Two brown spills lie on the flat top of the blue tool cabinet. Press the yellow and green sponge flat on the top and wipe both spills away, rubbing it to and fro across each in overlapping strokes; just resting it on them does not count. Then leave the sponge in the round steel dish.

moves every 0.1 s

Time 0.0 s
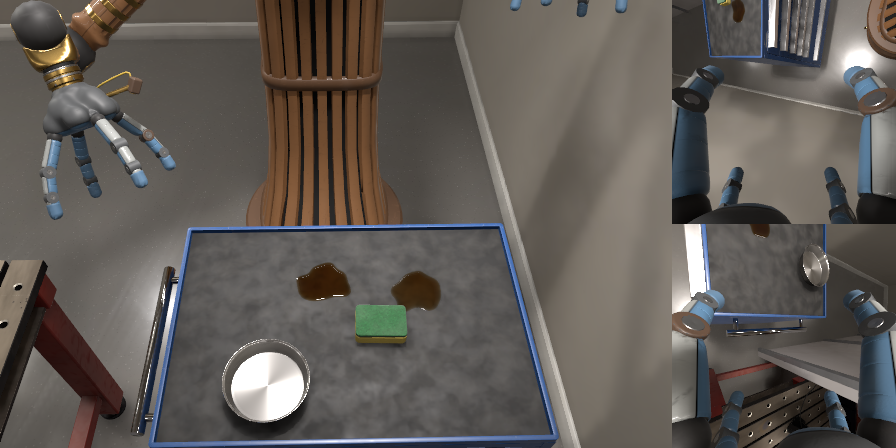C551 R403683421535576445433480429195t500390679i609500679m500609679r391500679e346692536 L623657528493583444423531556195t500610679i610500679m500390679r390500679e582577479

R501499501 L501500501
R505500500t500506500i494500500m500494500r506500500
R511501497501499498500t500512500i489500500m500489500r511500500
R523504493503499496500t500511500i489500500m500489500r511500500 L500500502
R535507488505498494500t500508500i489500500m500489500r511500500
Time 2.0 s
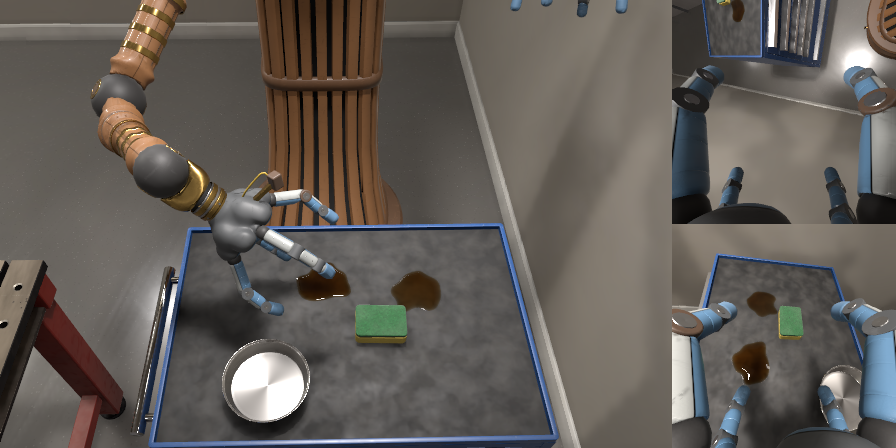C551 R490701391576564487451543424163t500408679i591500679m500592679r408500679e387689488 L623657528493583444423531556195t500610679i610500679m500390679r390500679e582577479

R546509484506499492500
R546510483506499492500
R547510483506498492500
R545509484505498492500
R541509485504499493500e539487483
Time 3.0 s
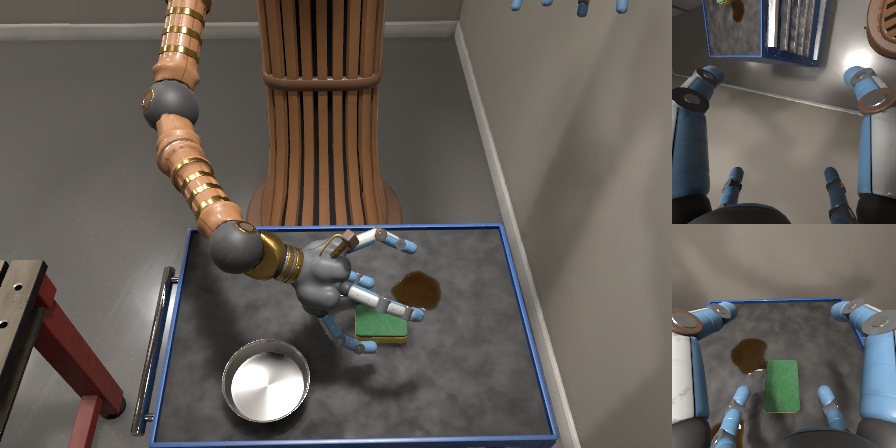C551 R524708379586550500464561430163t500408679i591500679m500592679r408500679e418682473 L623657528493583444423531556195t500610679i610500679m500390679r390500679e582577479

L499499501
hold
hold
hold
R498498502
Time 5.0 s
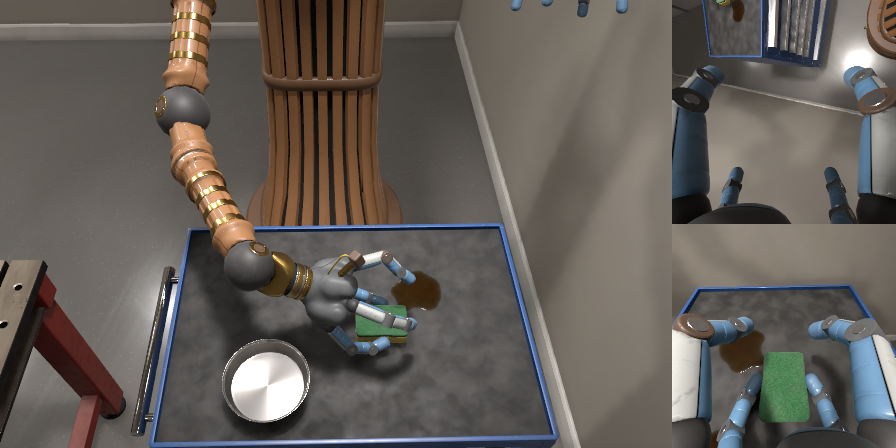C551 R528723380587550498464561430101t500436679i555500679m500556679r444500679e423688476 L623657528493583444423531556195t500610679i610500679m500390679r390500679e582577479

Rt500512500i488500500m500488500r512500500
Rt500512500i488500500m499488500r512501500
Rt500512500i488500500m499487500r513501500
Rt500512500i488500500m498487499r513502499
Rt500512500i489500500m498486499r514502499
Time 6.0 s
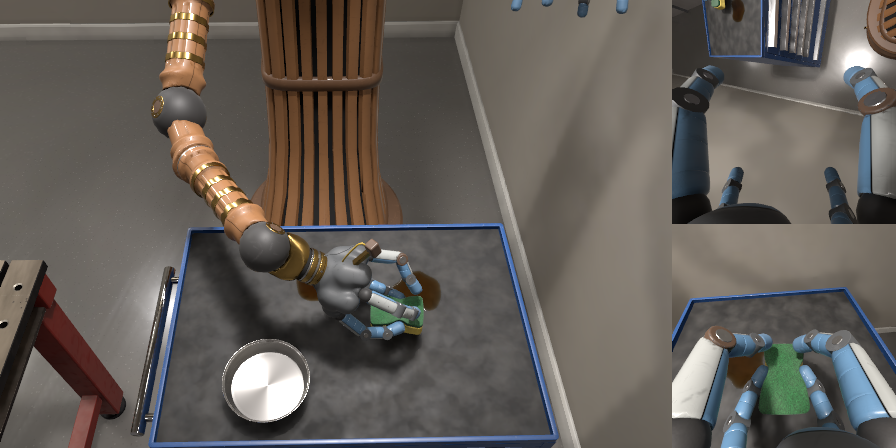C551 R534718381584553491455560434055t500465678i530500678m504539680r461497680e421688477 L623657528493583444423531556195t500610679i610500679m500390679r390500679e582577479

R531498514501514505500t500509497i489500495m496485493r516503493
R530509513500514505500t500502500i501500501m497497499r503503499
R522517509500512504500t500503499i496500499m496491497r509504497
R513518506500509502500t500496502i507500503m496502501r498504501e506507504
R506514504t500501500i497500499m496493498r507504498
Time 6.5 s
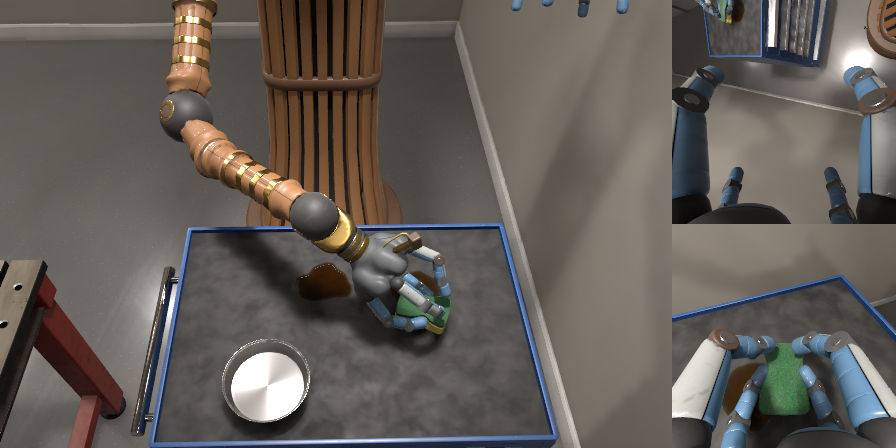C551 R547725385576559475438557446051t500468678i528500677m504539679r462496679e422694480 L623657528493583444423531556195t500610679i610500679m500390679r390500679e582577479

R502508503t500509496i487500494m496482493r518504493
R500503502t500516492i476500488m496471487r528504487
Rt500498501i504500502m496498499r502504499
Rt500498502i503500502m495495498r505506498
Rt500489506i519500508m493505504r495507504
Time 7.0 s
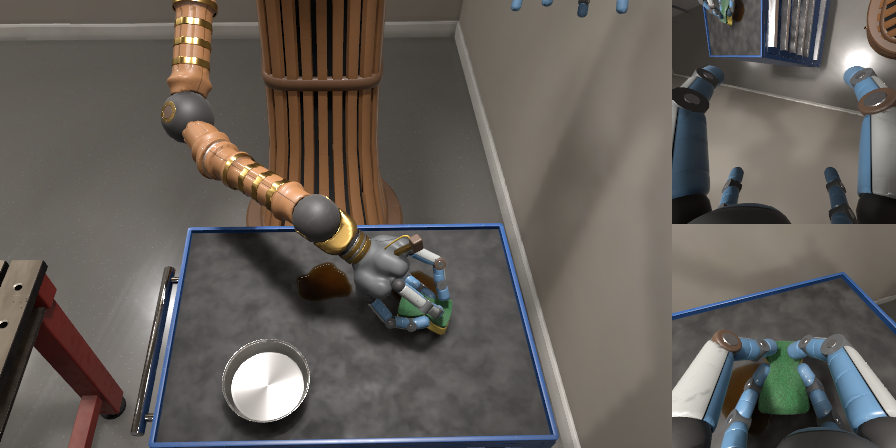C551 R547727386576559474438557446039t500474676i521500675m505533677r468495677e423695481 L623657528493583444423531556195t500610679i610500679m500390679r390500679e582577479

R499499501m493500503r499508503
R500500505m492499502
R504501515m492495500r504508500
R508502528r506508499
R511502543m491492498r507508498
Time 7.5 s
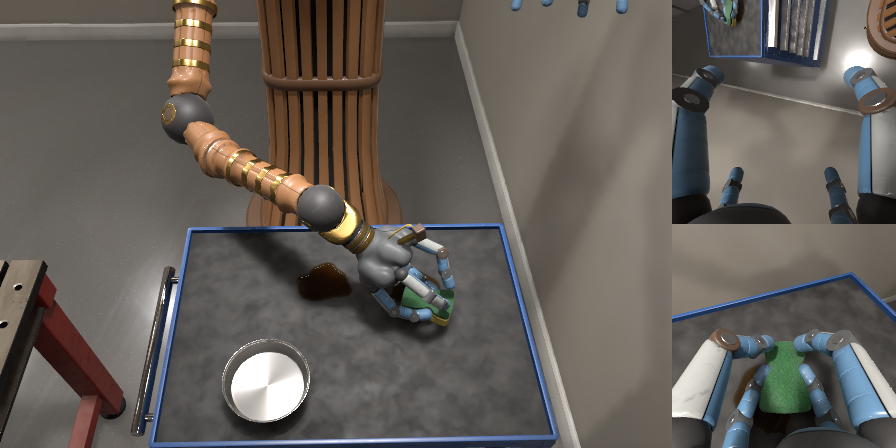C551 R550727393576559474438557446049t500468679i532500678m504537682r464499681e422698483 L623657528493583444423531556195t500610679i610500679m500390679r390500679e582577479

R511502548m491491497r508507498
R508502541m490491496r508507497
R502502525m489490496
R494502502m489490496r508507496
R486502480m489490496
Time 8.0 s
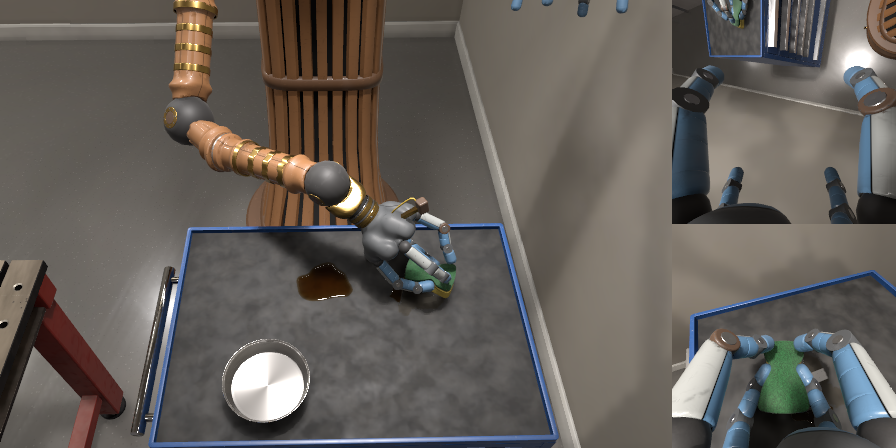C551 R551727405576559474438557446045t500468679i532500678m501533680r466498680e420706491 L623657529493583444423531556195t500610679i610500679m500390679r390500679e582577479

R480502463m490491496r508508496
R478501457m491492496r509510496
R480501464
R486500481m492493496r509511496
R494501505
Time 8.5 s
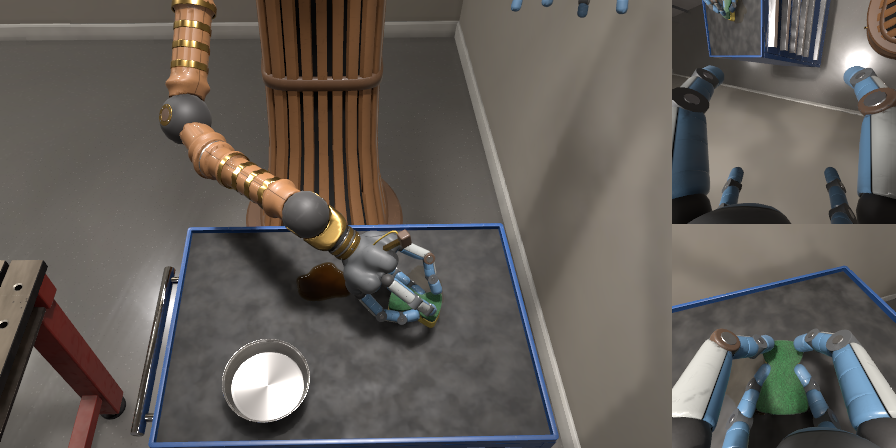C551 R543728389577559475438557446043t500468679i532500678m500531678r467498679e420699485 L623657528493583444423531556195t500610679i610500679m500390679r390500679e582577479

R501501525r509512496
R507501543r509511496
R509502549m491493497r509510496
R507502542
R502502525
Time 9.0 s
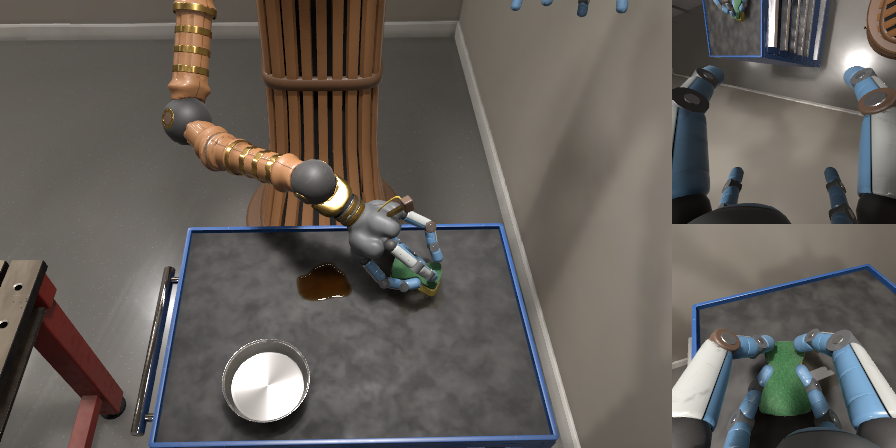C551 R545728408576559473438557446045t500468679i532500678m501532679r468501678e417710496 L623657529493583444423531556195t500610679i610500679m500390679r390500679e582577479

R495503502
R487503480m490492497r508508497
R480502463
R479501456
R483501463
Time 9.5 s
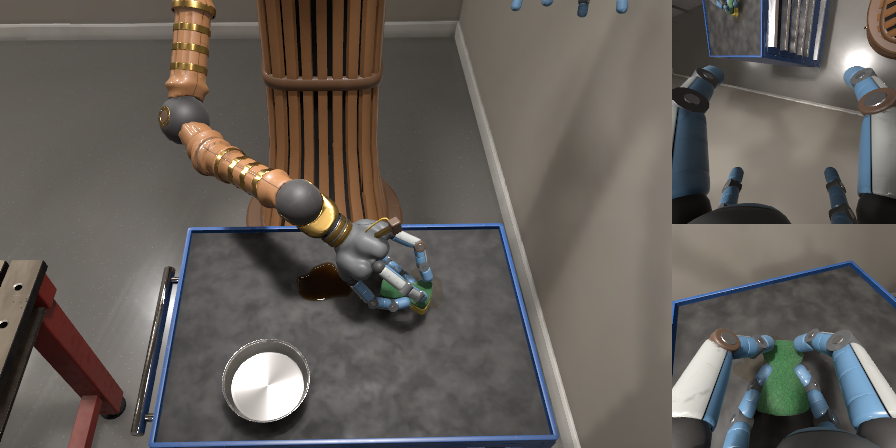C551 R538728394577559475438557446043t500468679i532500678m500531678r468499679e417706491 L623657528493583444423531556195t500610679i610500679m500390679r390500679e582577479

R485501475500501501500m491493498
R479501488500504501500r509511497
R470501497499507501500
R461501500499510501500
R456501500500511501500m491494497r508512496
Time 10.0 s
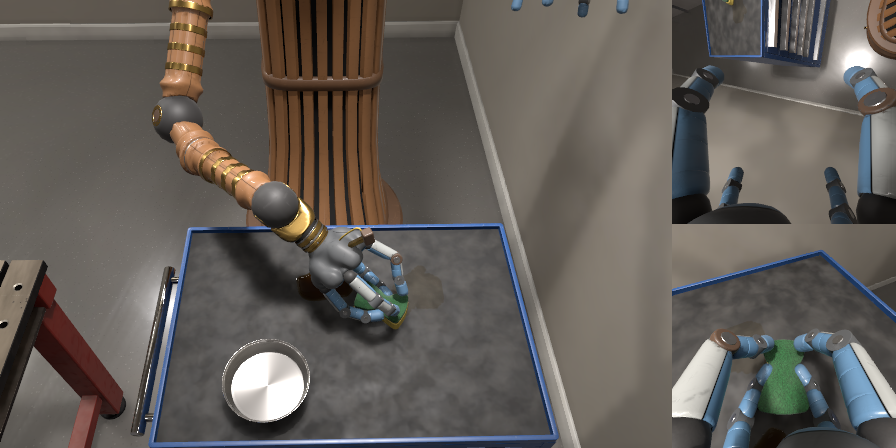C551 R524728389572560466431556454044t500468679i532500678m500532679r468499679e413707493 L623657528493583444423531556195t500610679i610500679m500390679r390500679e582577479

R454502500501511501500
R454502500501511501500
R454502500501512501500
R458502500501511501500
R466502500501508501500
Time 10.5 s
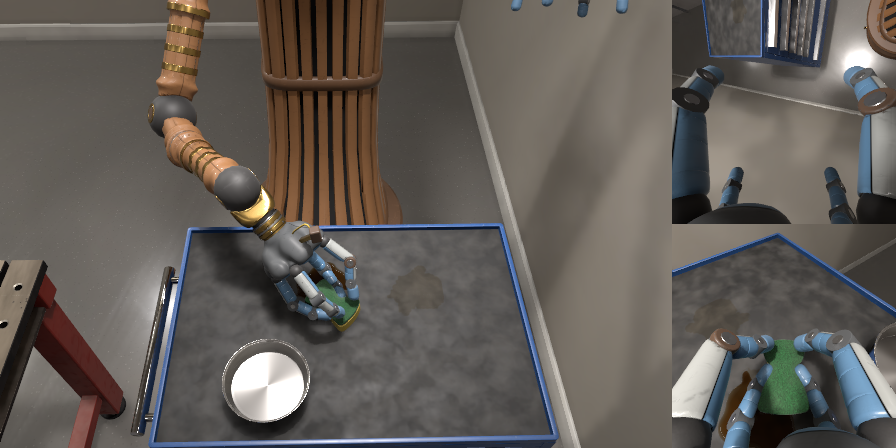C551 R501728388564561453423556469044t500468679i532500678m500532679r469499679e406716506 L623657528493583444423531556195t500610679i610500679m500390679r390500679e582577479

R479502503500506501500r507513497
R496502511500503501500
R512502523
R523502536
R526502543
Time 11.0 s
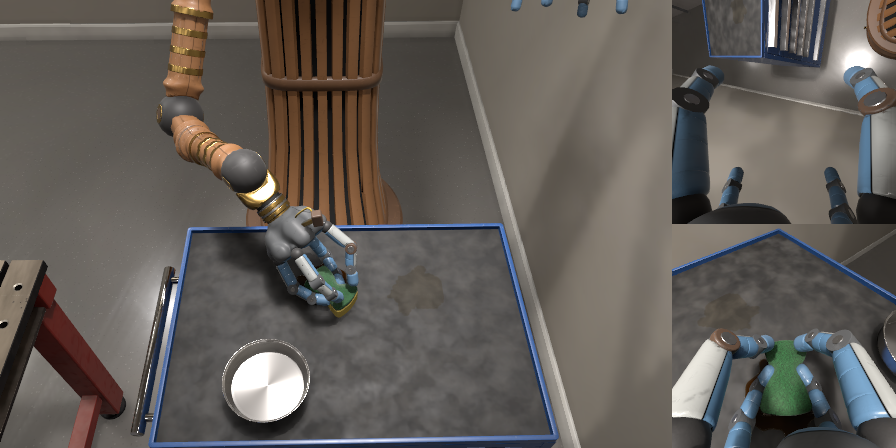C551 R504728399561562451422555472045t500468679i532500678m502533679r469503679e408722514 L623657528493583444423531556195t500610679i610500679m500390679r390500679e582577479

R521502538m489492496r506509497
R510502524r506508497
R494503504m488491496r506507497
R480502486
R467502472r506508497
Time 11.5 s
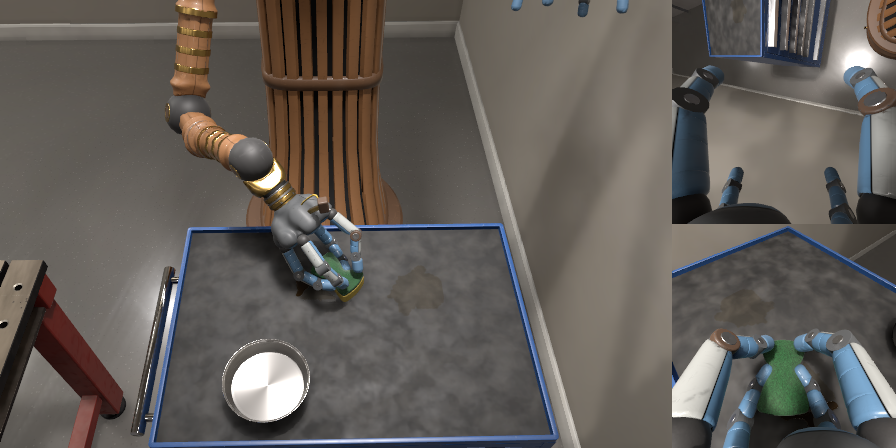C551 R503728402561562451422555472043t500468679i532500678m499531678r468499679e410726520 L623657529493583444423531556195t500610679i610500679m500390679r390500679e582577479

R463502467
R467502473 L498499501
R478501487
R494501506r508512497
R508502524m491494498
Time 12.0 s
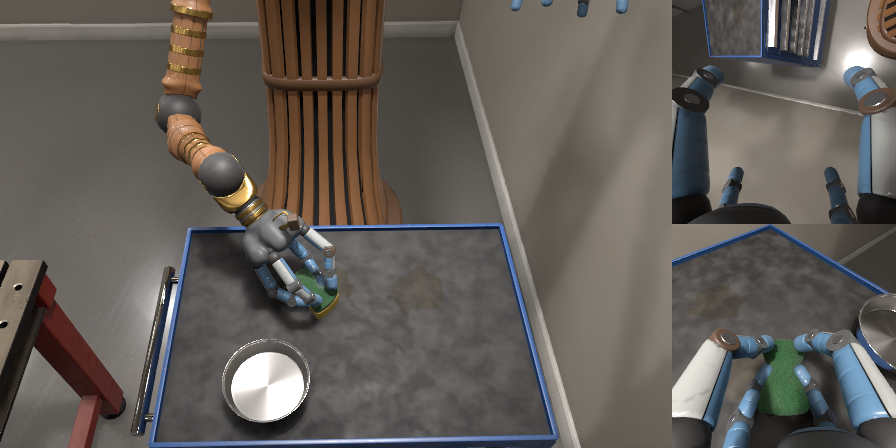C551 R493728396561562451422555472043t500468679i532500678m500531678r468499679e406723516 L623657528493583444423531556195t500610679i610500679m500390679r390500679e582577479

R520502538m491494498
R524501543r507511497
R521502538
R510502524 L499499501
R494503504m489492497r506509497
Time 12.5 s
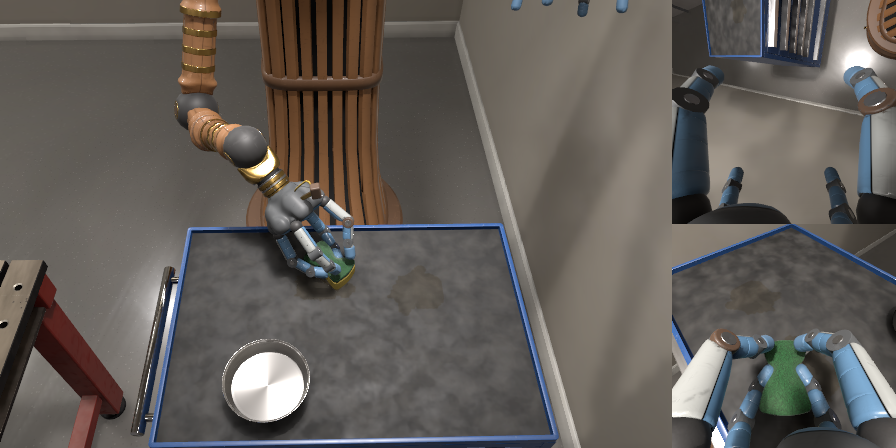C551 R501728412561562450421555472044t500468679i532500678m501532679r469501679e413731529 L623657529493583444423531556195t500610679i610500679m500390679r390500679e582577479

R480503486m488492497r506508497
R468502472
R464502466
R470501470m491494497
R480501479r508512497
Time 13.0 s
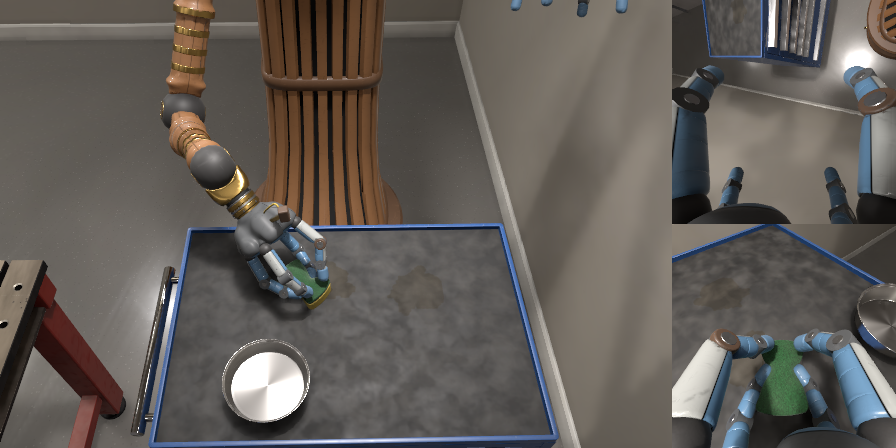C551 R487728398562562451422556472043t500468679i532500678m498531679r467498679e407726521 L623657528493583444423531556195t500610679i610500679m500390679r390500679e582577479

R490501490 L500500502
Rm492495497r508513497
Rr509513497
hold
R498498499m493495498
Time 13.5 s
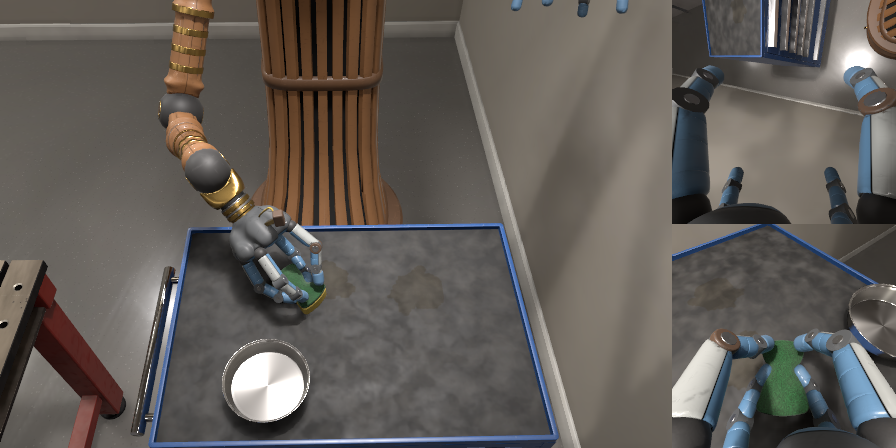C551 R486728396561562451422556472044t500468679i532500678m499532678r467499679e406725520 L623657528493582444423531556195t500610679i610500679m500390679r390500679e582577479

R498494495r509513496
R496488488r510513496
R495477479500501501500r510511495
R494470470501501502500m494491496
R494471463502501503500m494489496r511507495
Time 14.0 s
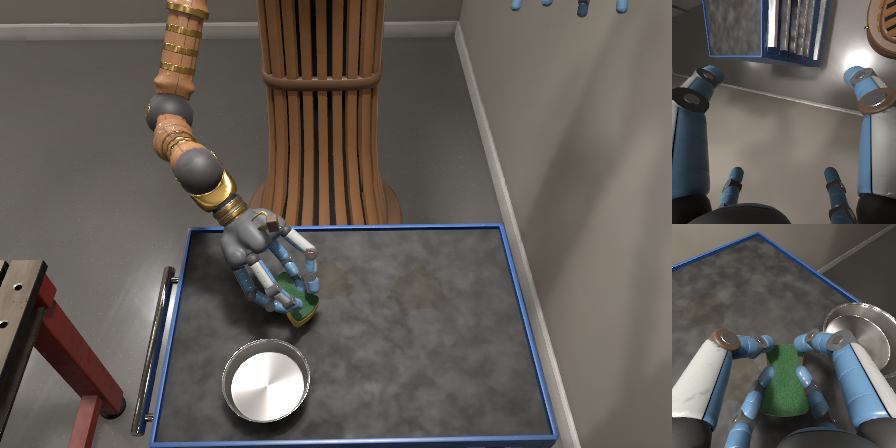C551 R484718385560564452420554474048t500468679i532500678m499536680r467504679e403717509 L623657528493583444423531556195t500610679i610500679m500390679r390500679e582577479

R493476458503502503500r511506495e494460454 L499499501
R492481456503502503500m494488495r511505495e497459456
R491485454502503504500m494487495e503459459
R492489453502503504500r511504495
R492492454502503504500m494487495r511504495
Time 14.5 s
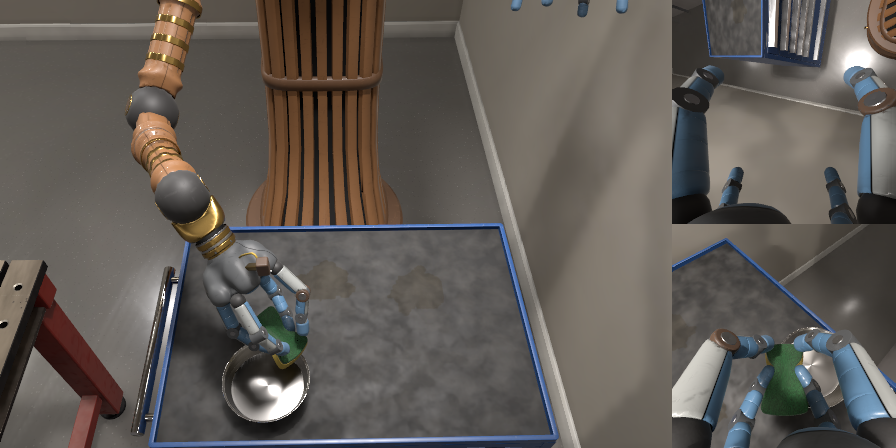C551 R480710359553571454416550480046t500468679i532500678m499534679r468502679e403695486 L623657528493583444423531556195t500610679i610500679m500390679r390500679e582577479

R492496457502502503500m494487495
R492498463502502503500r511505496
R494499475r511505496
R496500487500502502500m494488495
R498500496r511506495
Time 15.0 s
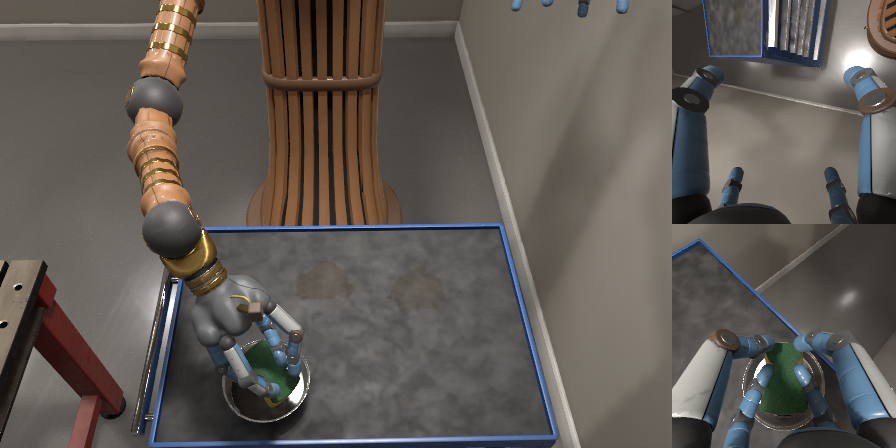C551 R478710344549575455413547484043t500468679i532500678m500531679r468500679e411680474 L623657528493583444423531556195t500610679i610500679m500390679r390500679e582577479

hold
R498500502499500500500
Rm494490495
hold
hold
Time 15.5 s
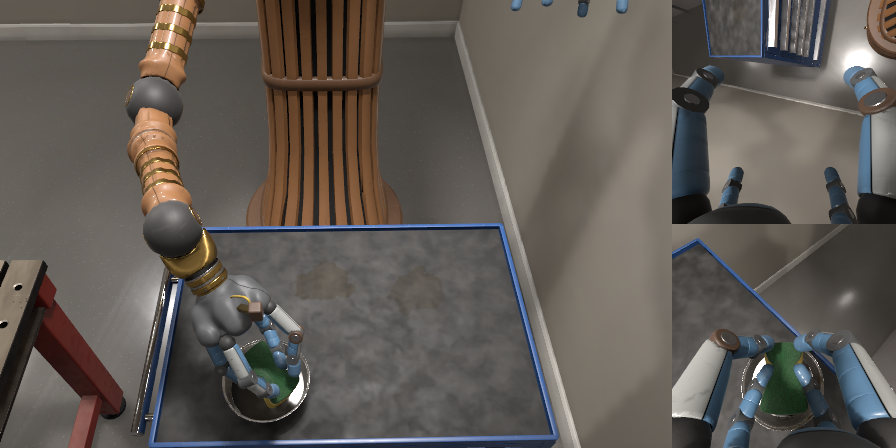C551 R478710344549574455413547483042t500468679i532500678m501530678r469500679e411680474 L623657528493583444423531556195t500610679i610500679m500390679r390500679e582577479

hold
R499505502
R499512502m493491496r510507496e501501500
R500517502m493492496
R499518501r509507496
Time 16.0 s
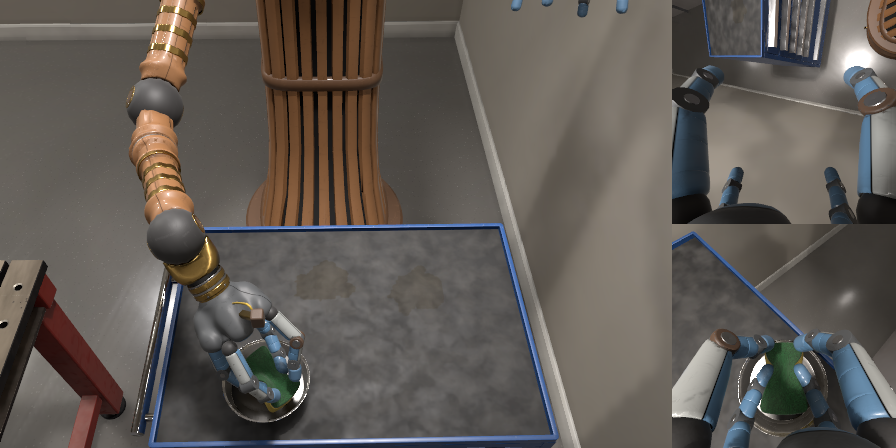C551 R478716344549574455413547483043t500468679i532500678m501531678r469500679e411681474 L623657528493583444423531556195t500610679i610500679m500390679r390500679e582577479

R499515502
R499509502m493492496
R499503502
hold
R499499501
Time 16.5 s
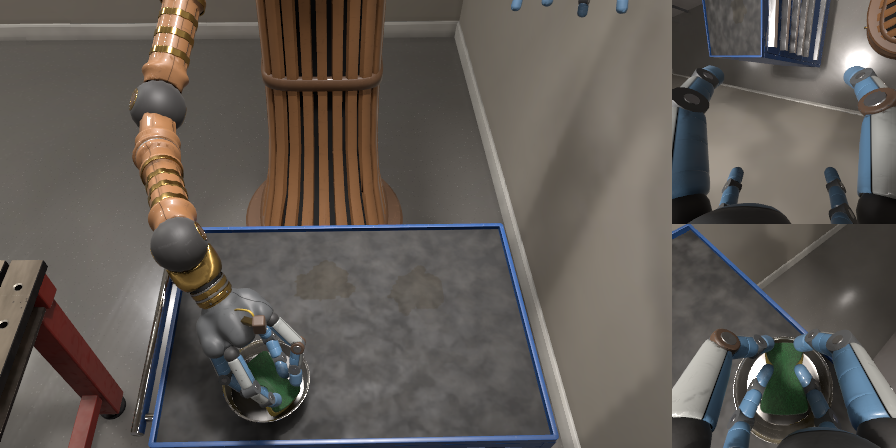C551 R478720344549574454413547483044t500468679i532500678m501532678r469500679e411683475 L623657528493583444423531556195t500610679i610500679m500390679r390500679e582577479

Rm492491497
hold
Rt500497500i503500501m492494497r506507496
R501498500t500491500i509500500m492500496r499507496
R503498498t500486500i514500501m493508497r492507497
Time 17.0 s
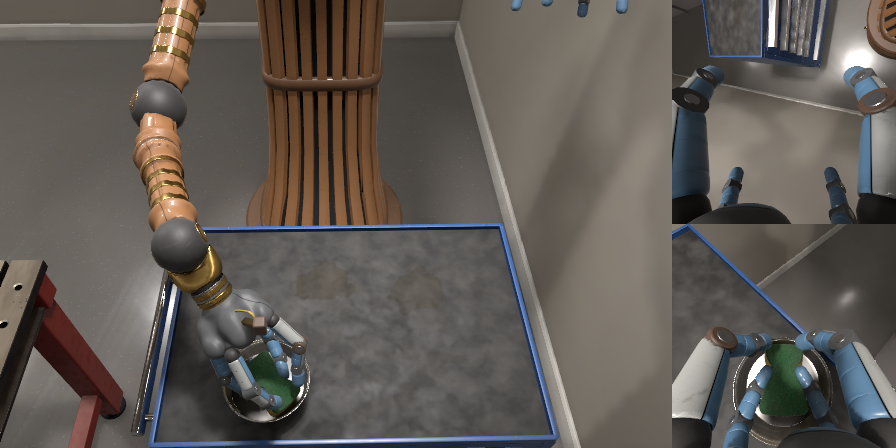C551 R478720344549574455413547483055t500462679i537500679m498537678r464501678e412683475 L623657528493583444423531556195t500610679i610500679m500390679r390500679e582577479

Rt500484500i517500500m494514497r485507497
R501498501t500483500i518500500m495519498r480505498
R500493502t500483500i518500500m497522498r477503498
R498485502i513500500m499519499r480501499
R495472504499500499500m501514499r486500499
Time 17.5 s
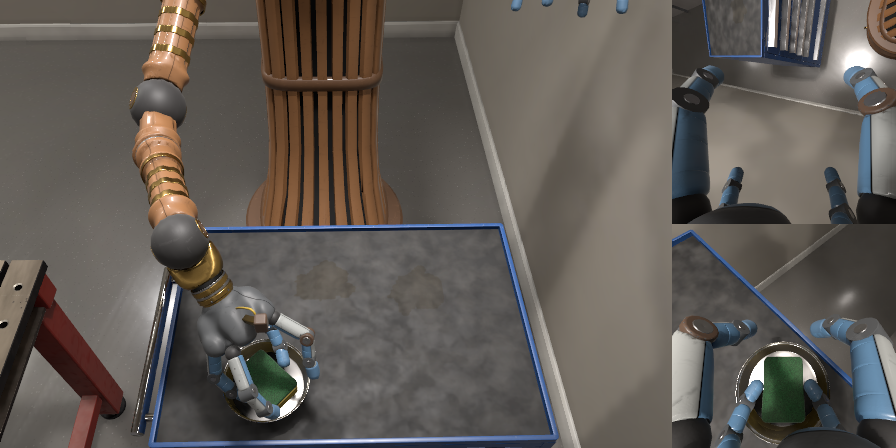C551 R479715344549574454413547483108t500438679i561500679m494566676r434505676e412682474 L623657528493583444423531556195t500610679i610500679m500390679r390500679e582577479

R493463507498500497500m504503502r497496502e489494499
R487461513496500495500m505496503r504495503e481503506
R481463518494500493500r507496503
R477470521493500492500m502495501 L498499502
R476477521493499492500m501497500
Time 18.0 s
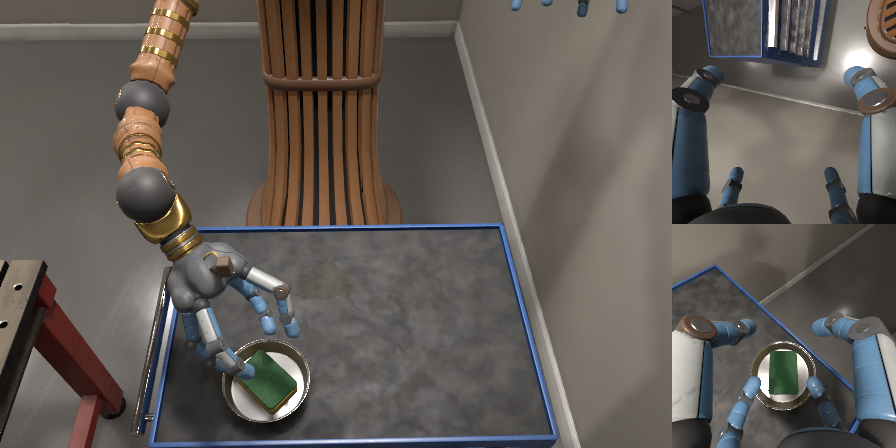C551 R470696351556564447418554479107t500437679i563500679m499564679r437501679e401687481 L623657528493583444423531556195t500610679i610500679m500390679r390500679e582577479

R481486517495499494500
R488493511497499496500
R495498506
R499499503500500499500
hold
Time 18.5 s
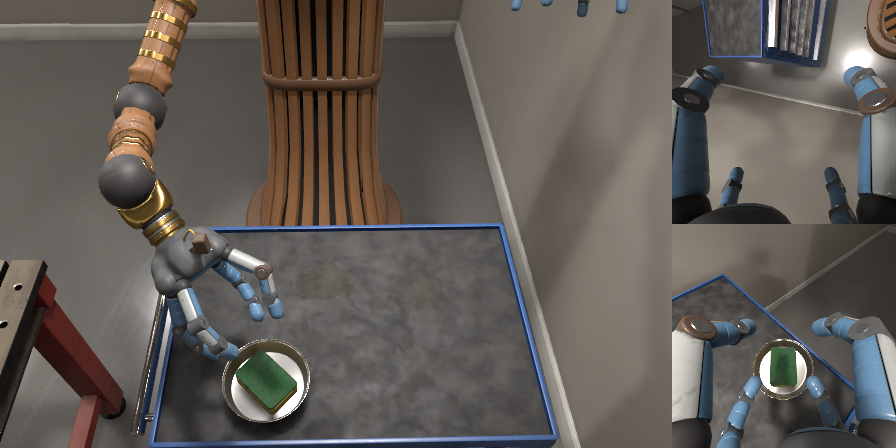C551 R466694355559559445421557476106t500437679i563500679m500563679r437501679e397694486 L623657528493583444423531556195t500610679i610500679m500390679r390500679e582577479

hold
R499499501
hold
hold
hold
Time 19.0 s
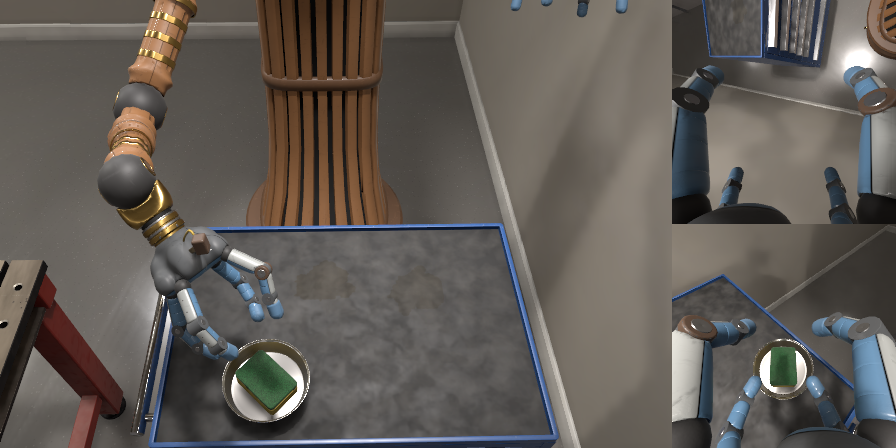C551 R466694355559559445421557476106t500437679i563500679m500563679r437501679e397694486 L623657528493583444423531556195t500610679i610500679m500390679r390500679e582577479

hold
hold
hold
hold
hold
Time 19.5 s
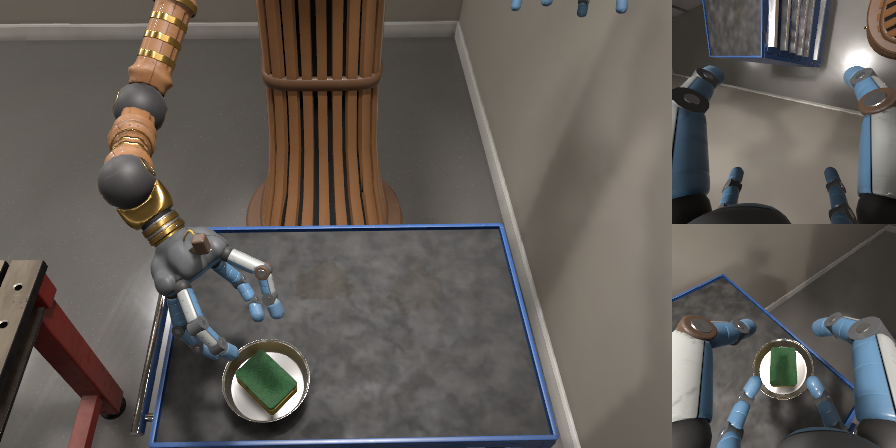C551 R466694355559559445421557476106t500437679i563500679m500563679r437501679e397694486 L623657528493583444423531556195t500610679i610500679m500390679r390500679e582577479

hold
hold
hold
hold
hold
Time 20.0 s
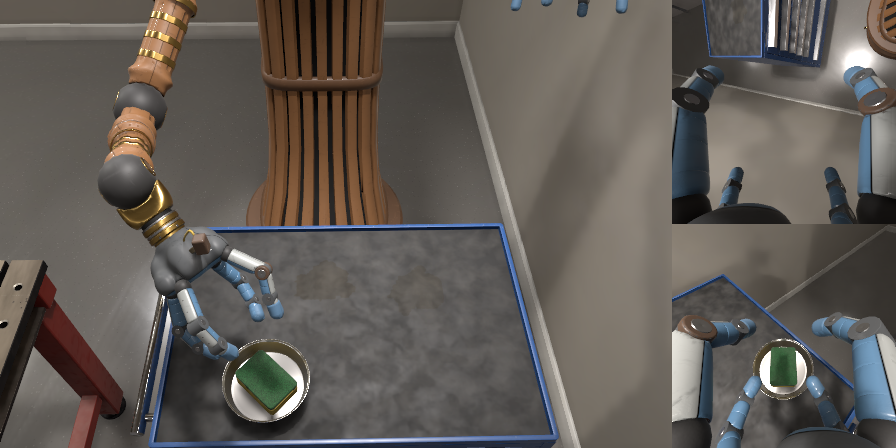C551 R466694355559559445421557476106t500437679i563500679m500563679r437501679e397694486 L623657528493583444423531556195t500610679i610500679m500390679r390500679e582577479

done
